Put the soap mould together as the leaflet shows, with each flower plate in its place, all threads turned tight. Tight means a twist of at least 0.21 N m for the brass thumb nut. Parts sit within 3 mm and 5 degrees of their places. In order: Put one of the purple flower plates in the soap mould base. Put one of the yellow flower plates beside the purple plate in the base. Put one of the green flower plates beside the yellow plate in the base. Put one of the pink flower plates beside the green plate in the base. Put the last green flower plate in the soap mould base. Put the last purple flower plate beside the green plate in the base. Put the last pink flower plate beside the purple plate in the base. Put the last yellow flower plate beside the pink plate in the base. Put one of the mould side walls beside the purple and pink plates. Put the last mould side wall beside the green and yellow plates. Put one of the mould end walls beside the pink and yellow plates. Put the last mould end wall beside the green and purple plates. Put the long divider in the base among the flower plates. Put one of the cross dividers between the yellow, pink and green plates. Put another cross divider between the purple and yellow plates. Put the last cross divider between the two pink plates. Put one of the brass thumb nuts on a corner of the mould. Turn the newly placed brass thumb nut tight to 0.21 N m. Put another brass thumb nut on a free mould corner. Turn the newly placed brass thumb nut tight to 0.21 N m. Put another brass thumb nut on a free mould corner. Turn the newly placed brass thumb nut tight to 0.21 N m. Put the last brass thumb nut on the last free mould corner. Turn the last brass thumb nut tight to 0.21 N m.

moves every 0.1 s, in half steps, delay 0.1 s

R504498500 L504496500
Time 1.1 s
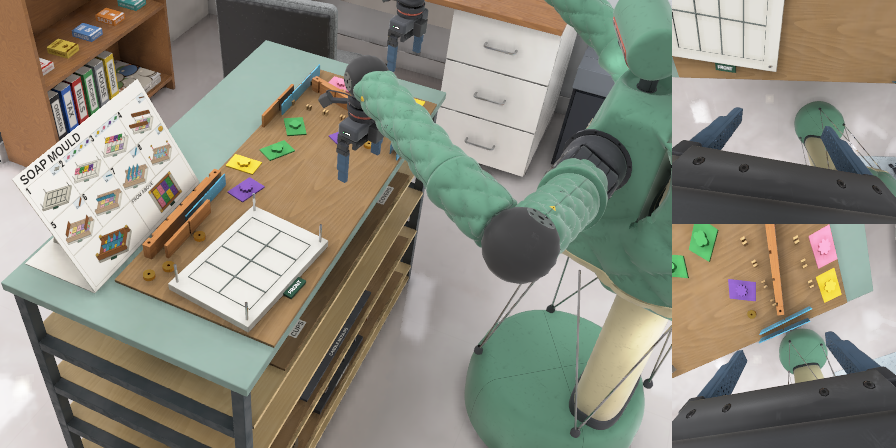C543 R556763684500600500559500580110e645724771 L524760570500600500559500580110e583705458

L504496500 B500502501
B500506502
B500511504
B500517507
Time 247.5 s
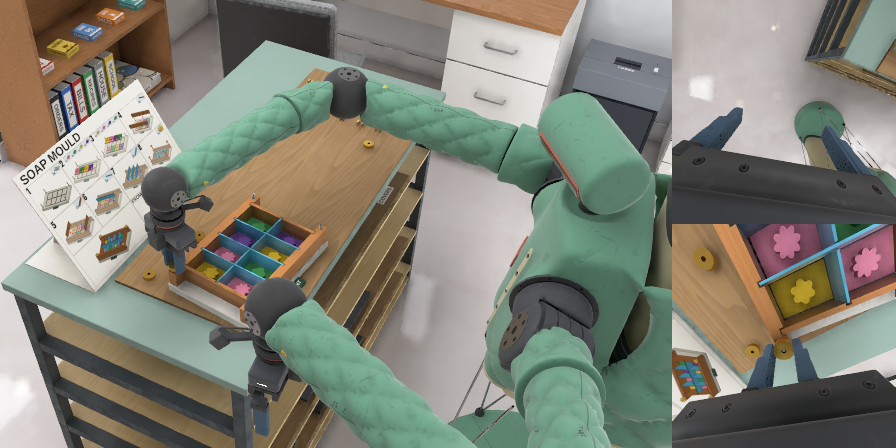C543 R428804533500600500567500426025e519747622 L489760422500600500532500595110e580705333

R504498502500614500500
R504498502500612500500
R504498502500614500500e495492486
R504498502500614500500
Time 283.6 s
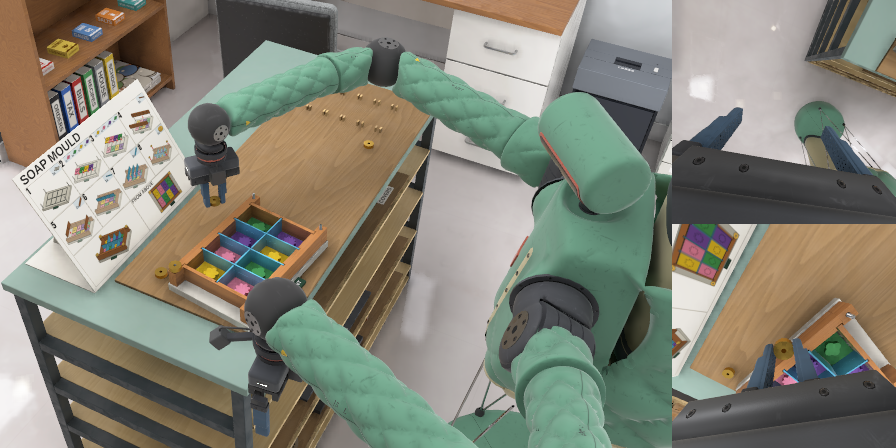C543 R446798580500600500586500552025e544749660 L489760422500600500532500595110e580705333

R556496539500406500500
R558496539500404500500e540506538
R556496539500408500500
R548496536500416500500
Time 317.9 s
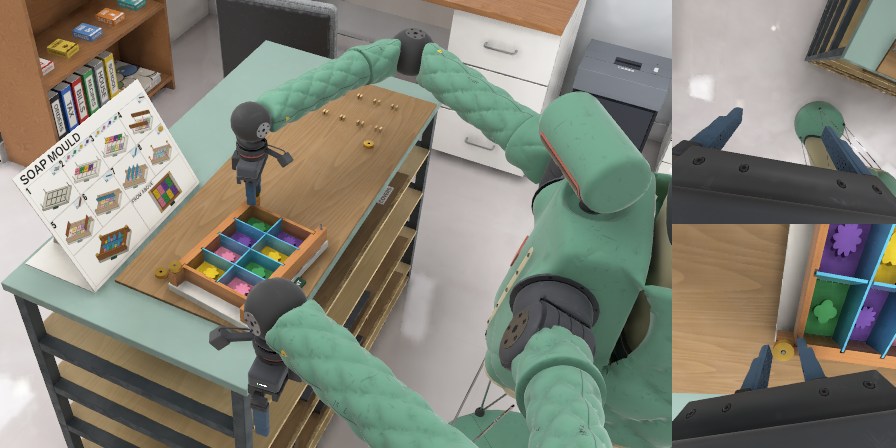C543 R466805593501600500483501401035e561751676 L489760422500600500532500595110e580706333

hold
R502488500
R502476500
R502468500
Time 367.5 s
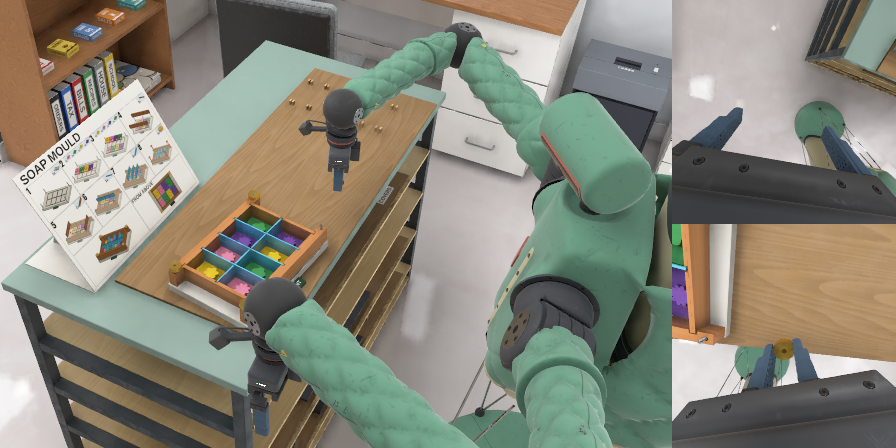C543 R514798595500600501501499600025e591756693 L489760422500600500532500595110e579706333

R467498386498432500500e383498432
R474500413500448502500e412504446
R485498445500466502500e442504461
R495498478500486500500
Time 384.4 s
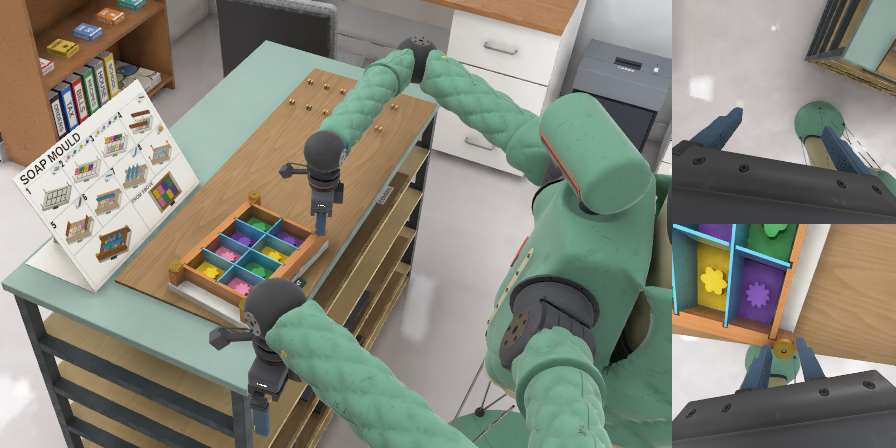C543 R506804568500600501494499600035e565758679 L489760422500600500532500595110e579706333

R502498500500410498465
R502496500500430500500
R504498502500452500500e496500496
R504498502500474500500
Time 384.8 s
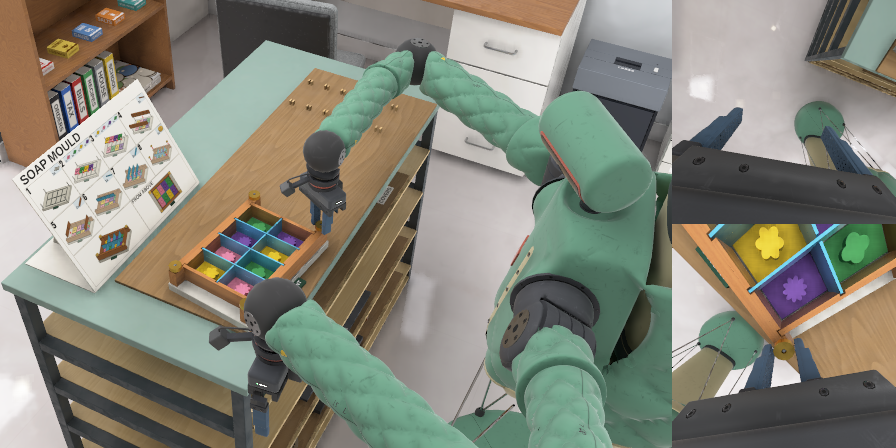C543 R506804568500600501434500575026e564760679 L489760422500600500532500595110e579705333

hold
hold
hold
hold
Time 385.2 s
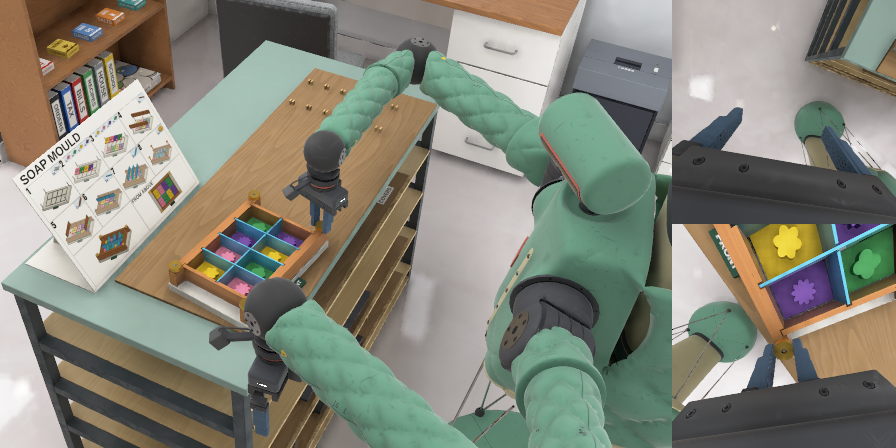C543 R506804568500600500426500567025e565759679 L489760422500600500532500595110e580706333

hold
R504498502500546500500
R504498502500590500500
R504498502500612500500e496492496
R504498500500616502500
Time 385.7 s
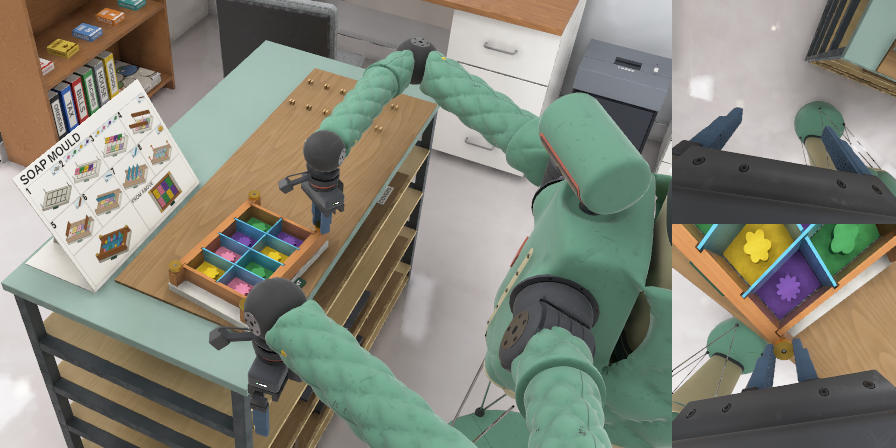C543 R506804568500600500457500590025e565759679 L489760422500600500532500595110e580706333

R504498500500614502500
R504498500500616500500
R504498500500618500500e494496496
R504498500500618500500
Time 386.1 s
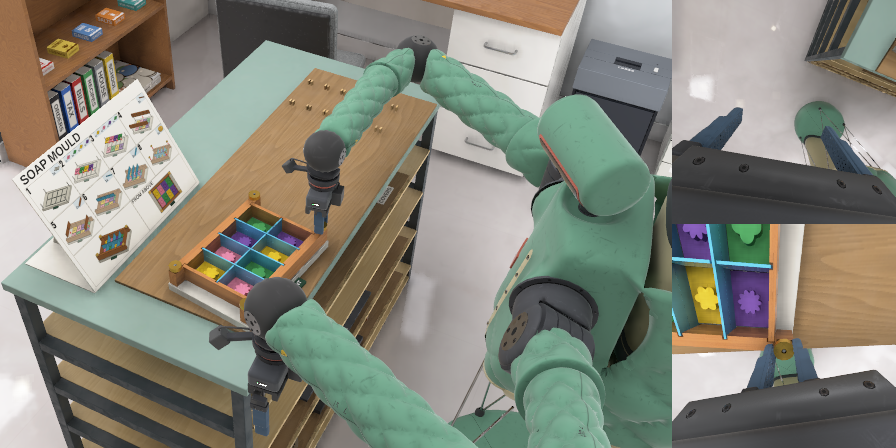C543 R506804568500600500536500593025e565758679 L489760422500600500532500595110e580707333

R504498500500614500500e498490500
R504498500500616502500
R504498500500618502500
R504498500500616500500e494496494
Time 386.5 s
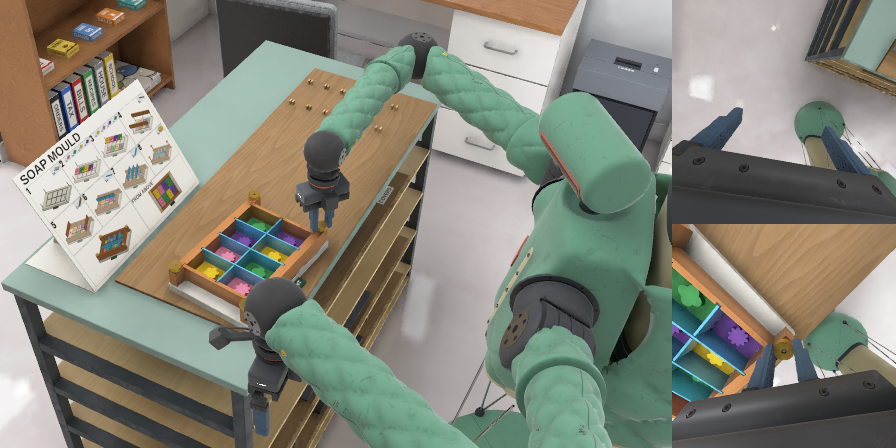C543 R506804568500600501592500539025e565755679 L489760422500600500532500595110e580706333

R504498500500616500500
R502498500500616502500
R502498500500616502500e498492500
R502498500500614502500
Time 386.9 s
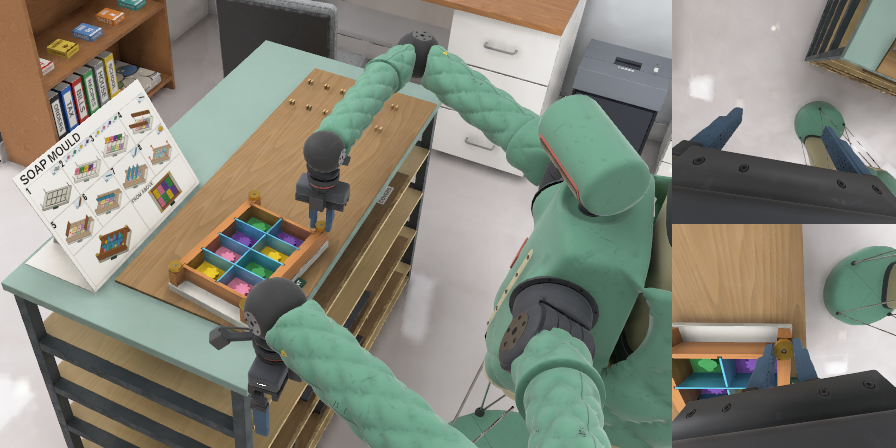C543 R506804568501600501591500459025e565754679 L489760422500600500532500595110e580707333

R502498500500614502500
R502498500500614502500e496492496
R502498500500614502500
R502498500500612502500
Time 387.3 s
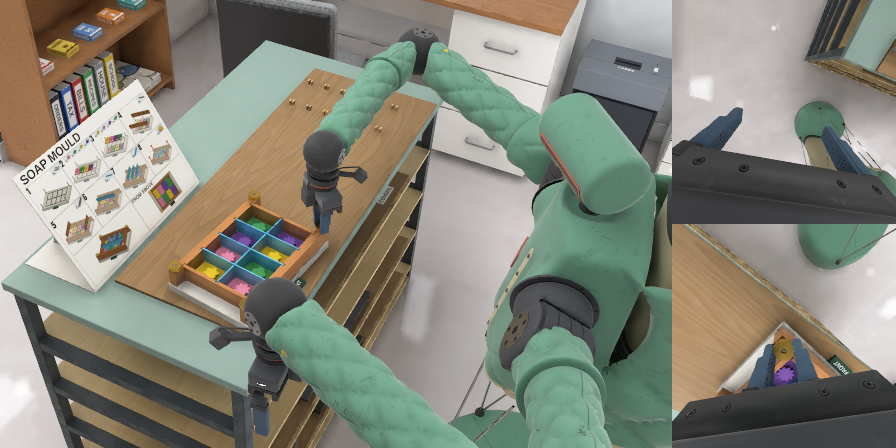C543 R506804568501600500533500405025e565752679 L489760422500600500532500595110e580706333

R502498500502612502500e496492498
R502498500502614502500
R502498500502612502500
R502498502500614502500e496490494
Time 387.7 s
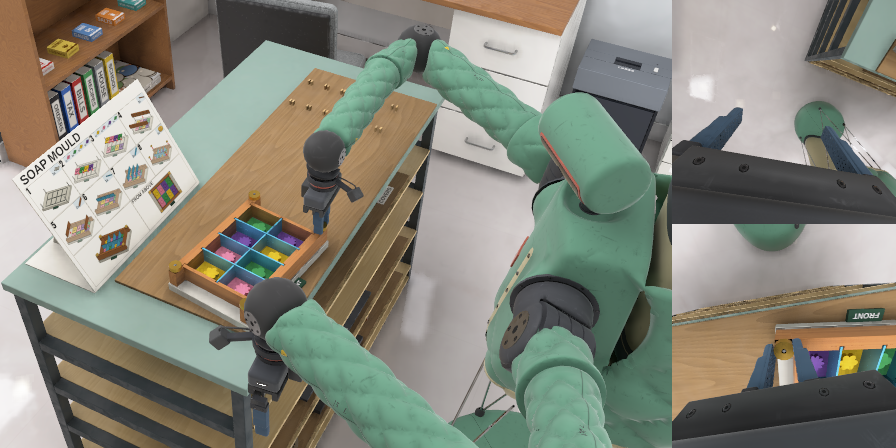C543 R506805568500600500455501411025e565750679 L489760422500600500532500595110e580706333

R502498502500614502500
R502498502500612502500
R502498502500606502500e496494496
R502498502500592502510
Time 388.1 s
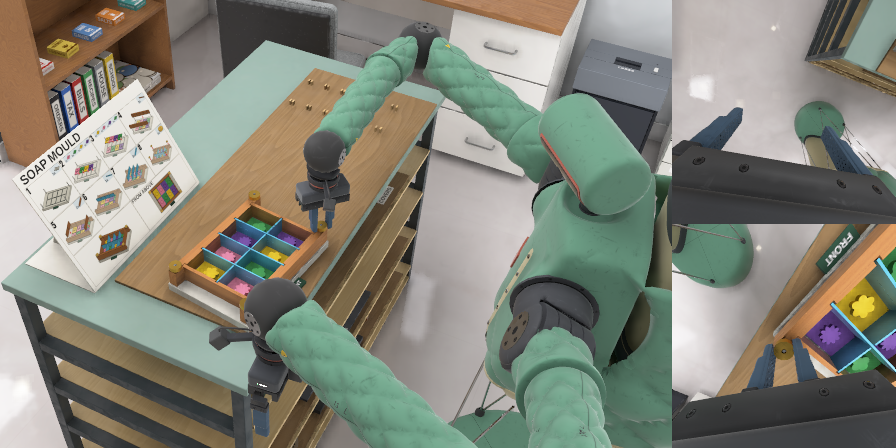C543 R506805568500600500405500470025e566748679 L489760422500600500532500595110e580706333

R502498502500572502500
R502498502500546500500
R502498500500526500500
hold
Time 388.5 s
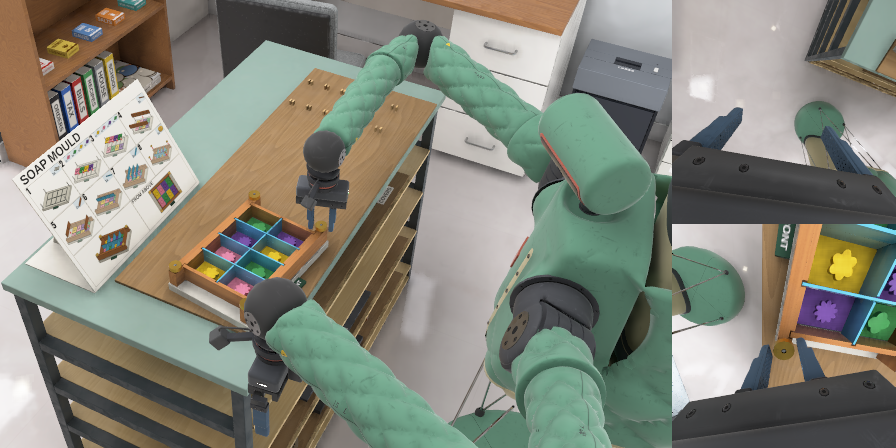C543 R506805568501600500401501515035e566747679 L489760422500600500532500595110e580706333

hold
hold
hold
R504498502500456500500e498500500
R504498502500410500500
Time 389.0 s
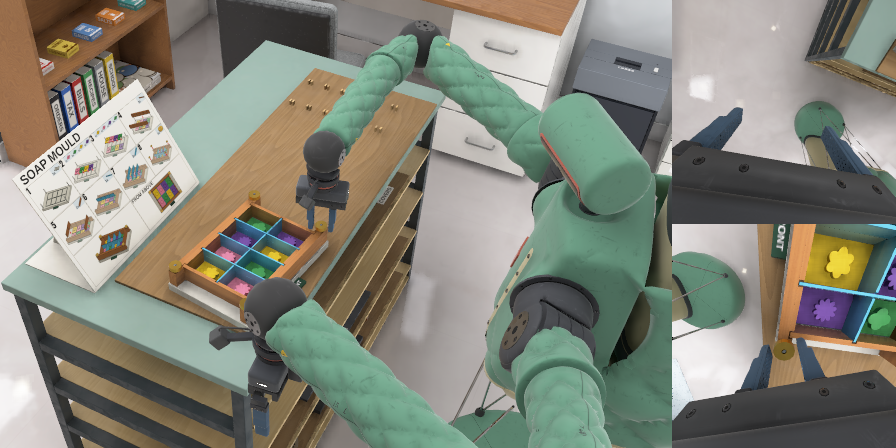C543 R506805568500600500401500515035e566747679 L489760422500600500532500595110e580706333

R502496500500388500500
R502498500500388500500
R502498502500390500500e494510496
R502498502500388500500
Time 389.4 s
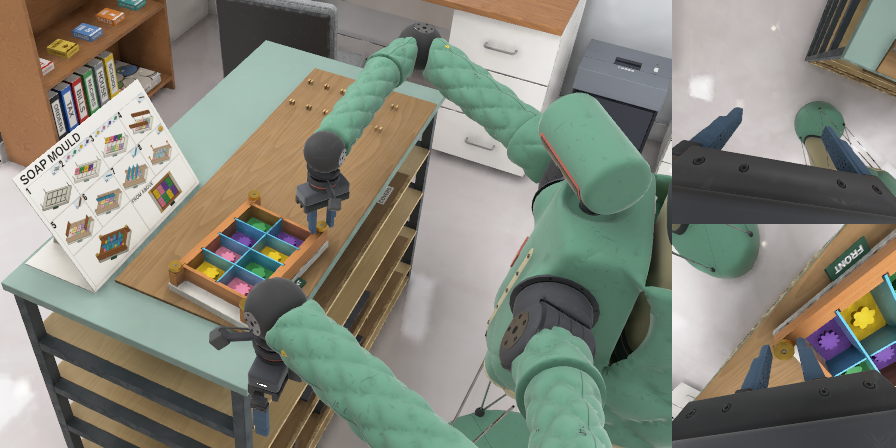C543 R506805568500600501419501441035e566749679 L489760422500600500532500595110e580706333

R502496502500386500500
R504498500500386500500e494516498
R504498500500384500500
R502498500500386500500
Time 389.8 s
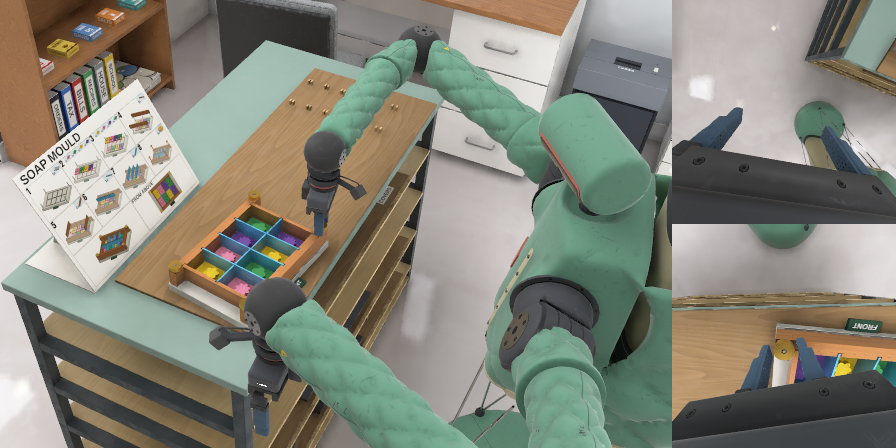C543 R506805568500600501486501401035e566751679 L489760422500600500532500595110e580706333

R502498502500384498500e496512500
R502498502500386498500
R502498500500388500500
R502498500500386500500e496512500
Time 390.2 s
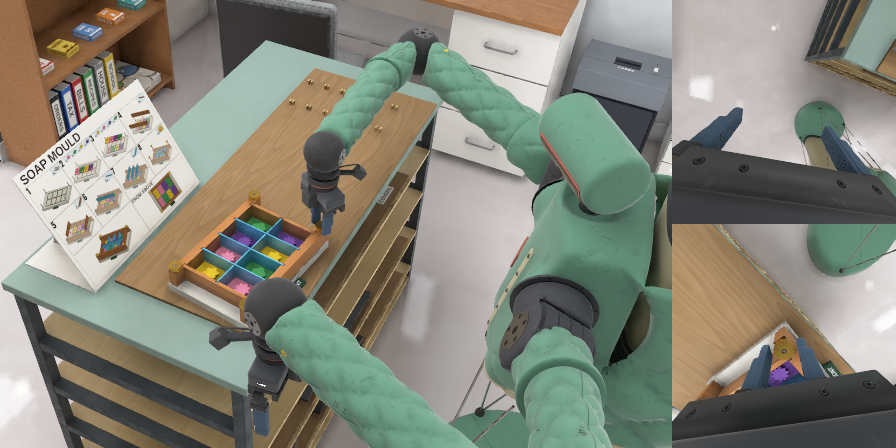C543 R506805568500600501562500422035e565752679 L489760422500600500532500595110e580706333

R502496502500386500500
R502496502500386500500
R504498500500388500500e494512496
R502498500500384500500
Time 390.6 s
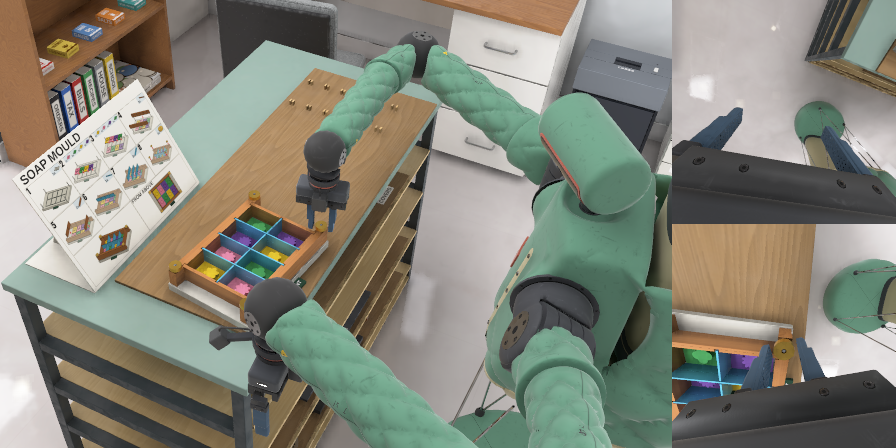C543 R506805568500600501600500492035e565755679 L489760422500600500532500595110e580706333

R502498500500388498500
R502498502500388498500e494508496
R502498502500388500500
R502498502500386500500
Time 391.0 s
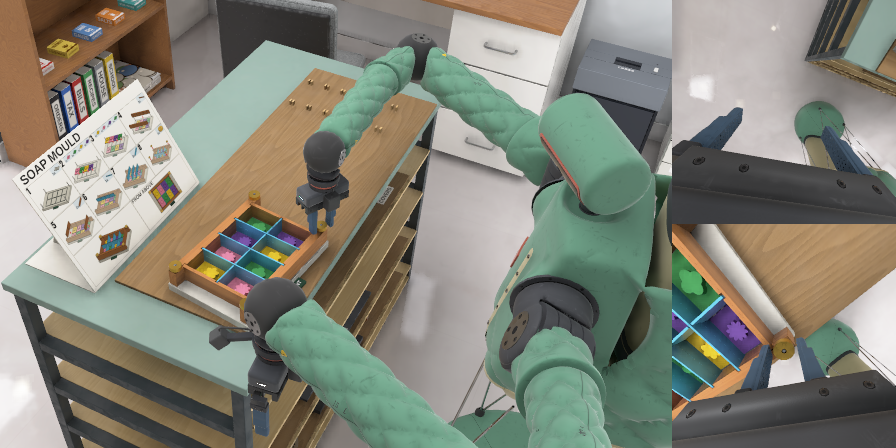C543 R506805568500600501575499566035e565756679 L489760422500600500532500595110e580706333

R504498500500386500500e494510496
R502496500500386500500
R502498500500386500500
R502500502500388498500
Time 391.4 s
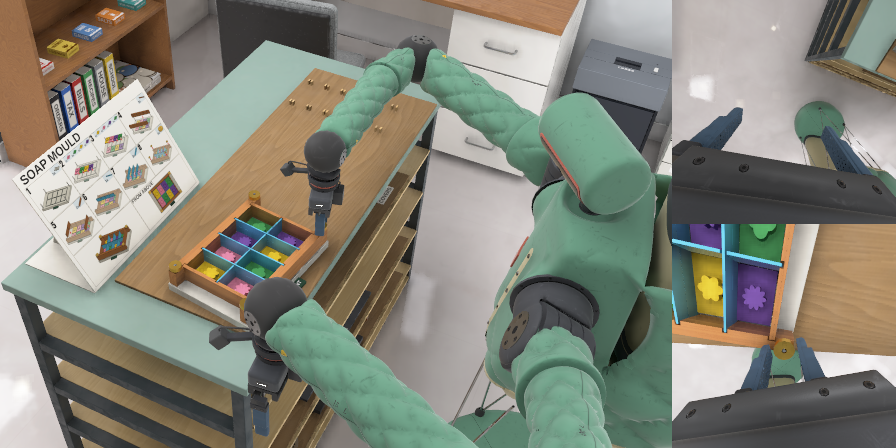C543 R506804568500600501503499600035e565757679 L489760422500600500532500595110e580706333

R504498502500398498500e496506498
R502496502500408500465
R502496500500428500500
R502498500500452500500
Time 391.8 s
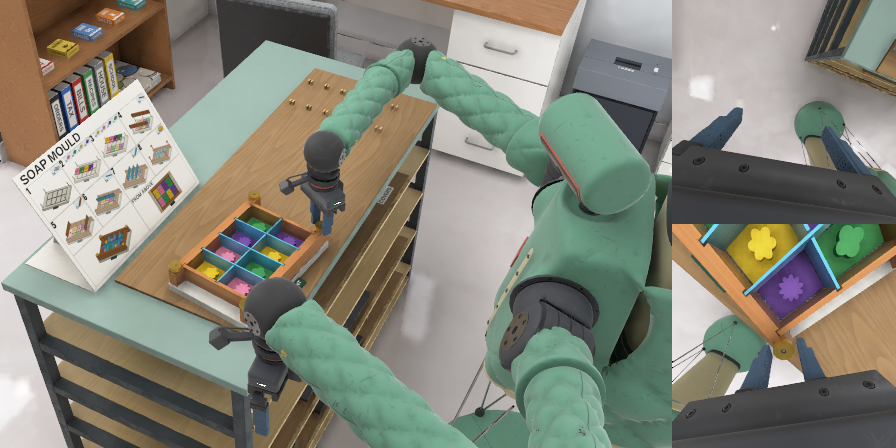C543 R506805568500600500438500578031e565759679 L489760422500600500532500595110e580706333

R504498500500474500500
hold
hold
hold
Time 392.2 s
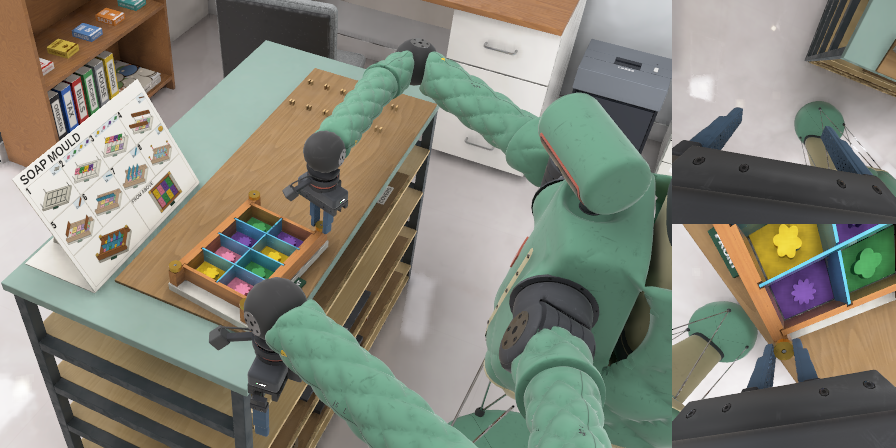C543 R506805568500600500426500567025e565760679 L489760422500600500532500595110e580706333

hold
R504498500500546500500
R504498500500590502500e496492496
R504498500500610502500
R504498500500614502500
